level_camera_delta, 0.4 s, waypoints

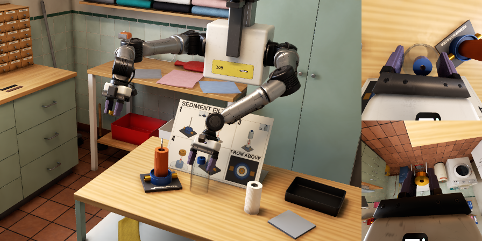R -232 620 1557, -18 91 -38, 92 2 -39, 29. L 113 792 1480, -28 86 -43, -84 0 55, 75. Base. Camera 911, 2 38 92, 100 -5 0

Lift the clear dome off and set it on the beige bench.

R500500500500500500488 L500504500500499500519 B500500500
